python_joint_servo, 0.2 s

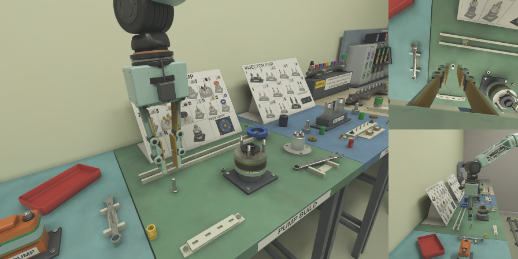R joints 23 41 80 0 59 28, 844 -350 92, 0 0 -100, -78 -63 0, 28. Torso joints 9. Base. Camera 695 54 344, 17 -91 -37, -99 -15 -9
arm.servo_j([0.407, 0.718, 1.401, 0.002, 1.024, 0.482])
arm.gripper.move(0.028)
torso.move(0.009)
base.move(0.000, 0.000, 0.000)

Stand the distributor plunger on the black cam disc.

arm.servo_j([0.407, 0.728, 1.410, 0.003, 1.003, 0.481])
